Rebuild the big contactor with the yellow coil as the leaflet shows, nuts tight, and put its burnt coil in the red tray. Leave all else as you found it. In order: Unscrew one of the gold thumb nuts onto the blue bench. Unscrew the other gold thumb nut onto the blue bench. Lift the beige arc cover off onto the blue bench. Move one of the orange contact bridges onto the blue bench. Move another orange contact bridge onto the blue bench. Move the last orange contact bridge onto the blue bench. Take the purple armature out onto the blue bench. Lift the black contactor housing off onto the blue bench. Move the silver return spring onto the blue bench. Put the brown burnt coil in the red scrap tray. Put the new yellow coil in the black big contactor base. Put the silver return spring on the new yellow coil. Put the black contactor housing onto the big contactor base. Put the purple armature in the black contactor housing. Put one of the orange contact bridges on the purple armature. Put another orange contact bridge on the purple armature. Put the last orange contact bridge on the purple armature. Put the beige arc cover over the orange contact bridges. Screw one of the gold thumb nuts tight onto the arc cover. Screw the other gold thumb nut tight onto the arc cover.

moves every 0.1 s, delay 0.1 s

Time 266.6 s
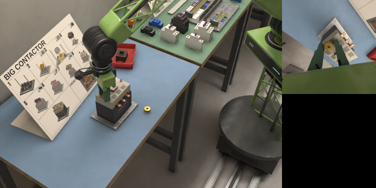C546 R465730468500600500444500583032e553610518

R500500500500459500500
R500500500500459500500
R500500500500460500500
R500500500500460500500
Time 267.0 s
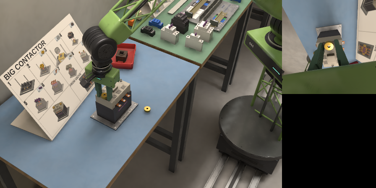C546 R465730468500600500407500536032e553610518

R500500500500460500500
R500500500500460500500
R500500500500460500500
R500500500500460501500
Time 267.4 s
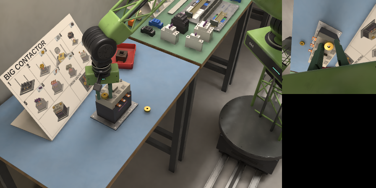C546 R465730468500600500401500485032e553611518

R500500500500460501500
R500500500500459500500
R499500500500459500500
R500500500500460500500
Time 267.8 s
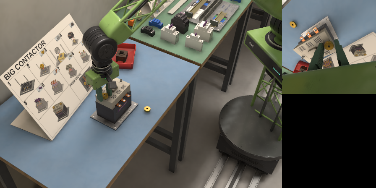C546 R465730468500600500433500426032e553610518

R501499500500460500500
R500500500500460500500
R500500500500462500484
R500500500500487500500
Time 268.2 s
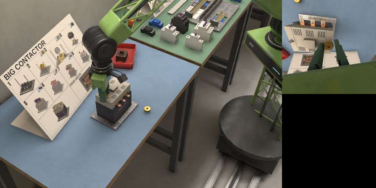C546 R465730468500600500487500401032e553610518

R500500500500519500500
R500500500500536500500
R500500500500540500500
R500500500500541500500
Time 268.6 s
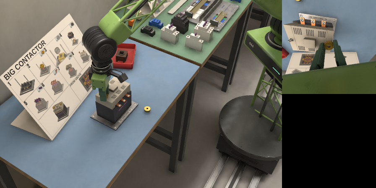C546 R465730468500600500482500402025e553610518

R500500500500541500500
R500500500500540500500
R500500500500540500500
R500500500500540500500
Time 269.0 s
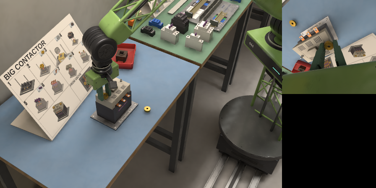C546 R465730468500600500424500435025e553610518

R500500500500540500500
R500500500500541500500
R500500500500541500500
R500500500500540500500
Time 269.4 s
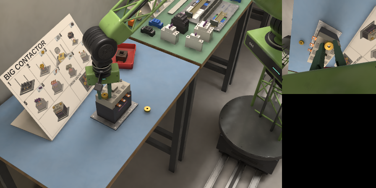C546 R465730468500600500401500489025e553610518

R500500500500540500500
R500500500500540500500
R499500500500540500500
R499500500500540500500
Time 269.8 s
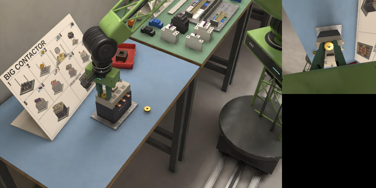C546 R465730468500600500409500541025e553610518

R499500500500541500500
R499500500500541500500
R499500500500540500500
R499500500500540500500
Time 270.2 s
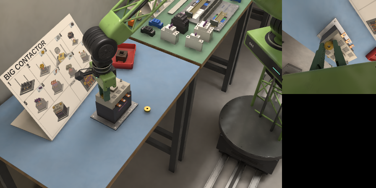C546 R465730468500600500455500589025e553610517

R499500500500540500500
R499500500500540500500
R499500500500541500500
R499500500500541500500
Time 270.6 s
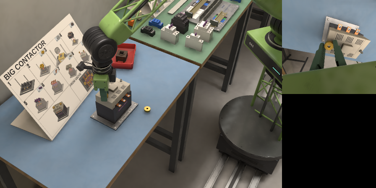C546 R465730468500600500513500599025e553610517

R499500500500540500500
R499500500500540500500
R499500500500540500500
R499500500500541500500
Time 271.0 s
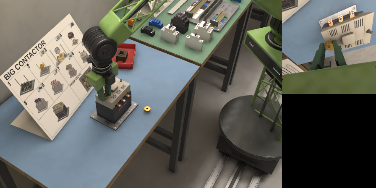C546 R465730468500600500567500574025e553610517

R499500500500541500500
R499500500500540500500
R499500500500540500500
R499500500500541500500
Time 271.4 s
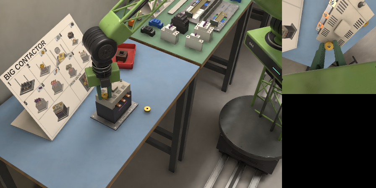C546 R465730468500600500597500523025e553610517

R499500500500541500500
R499500500500540500500
R500500500500529500500
R500500501500514500500
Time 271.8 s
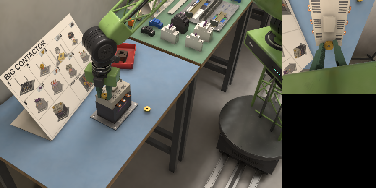C546 R465730467500600500594500465025e553611517

hold
hold
R500500500500501500510
hold
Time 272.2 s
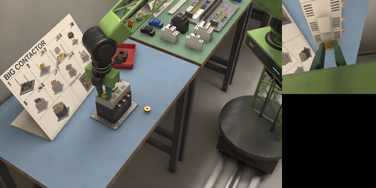C546 R465730468500600500589500454025e553611517

R500499500
hold
R500497500500499500500
R501489500500497500500
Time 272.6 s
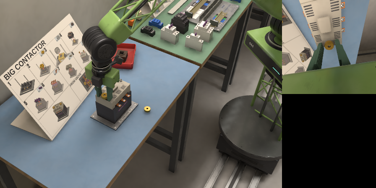C546 R465730468500600500589500454035e553610518

R506482502500492500500
R518482506500482500500
R529487509500473500500
R536493511500467500500
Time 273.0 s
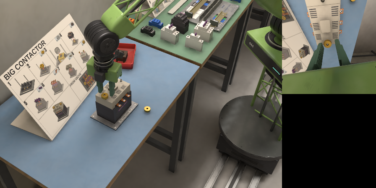C546 R469724469500600500594500467035e557606519

R538501511500464500500
R536508511500462500500
R533512510500462500500
R530516509500463500500
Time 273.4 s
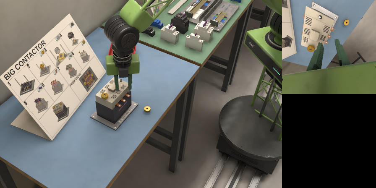C546 R484724473499600500598501519035e567595522

R528520509500463499500
R526524508501462499500
R522527507501462500500
R519531505500462500500
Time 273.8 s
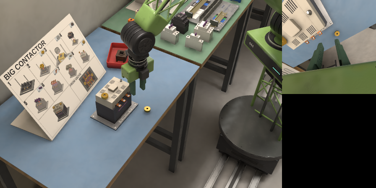C546 R495731477500600500578500563035e570592523

R515534505500463500500
R511537503500466500500
R508535502500470500500
R504528501500478499500
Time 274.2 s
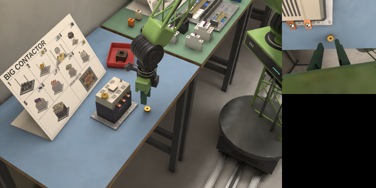C546 R503747479499600500527500596035e568596519

R501518500500486500500
R500509500500493500500
hold
hold
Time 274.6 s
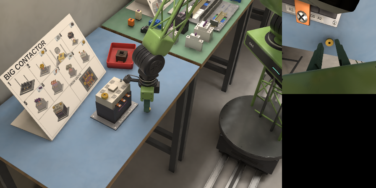C546 R504755479500600500503500600035e564600517

hold
hold
R501503500
R502506501
R501509500
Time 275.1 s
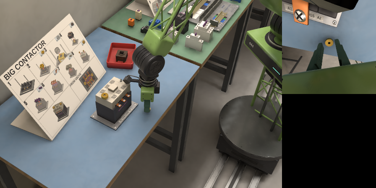C546 R505756479500600500504500600035e564601517

R500511500
R500511500
R500508500
hold
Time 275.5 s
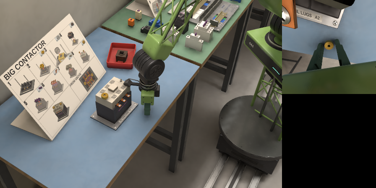C546 R505761479500600500504500600035e562603516

hold
R500500500500500500477
hold
hold
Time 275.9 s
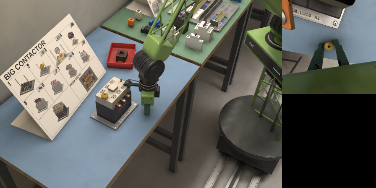C546 R505761479500600500504500600032e561604515

hold
hold
hold
hold
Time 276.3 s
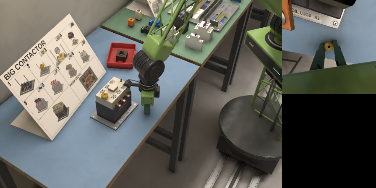C546 R505761479500600500504500600025e561604515

hold
R500491500500491500500
R500482500500481500500
R500475501500471500500
R499475501500464500500
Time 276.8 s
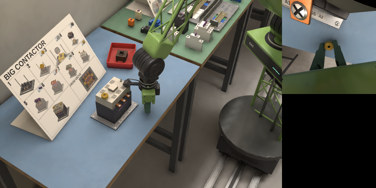C546 R505757479500600500490500599024e563601516

R498475501500461500500
R497475501500460500500
R497477501500460500500
R496478501500460500500
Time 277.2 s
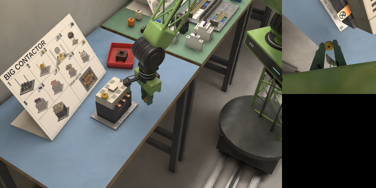C546 R504747480500600500438500579024e568596520

R496478502500460500500
R495480502500460500500
R494480502500460500500
R493480503500460500500
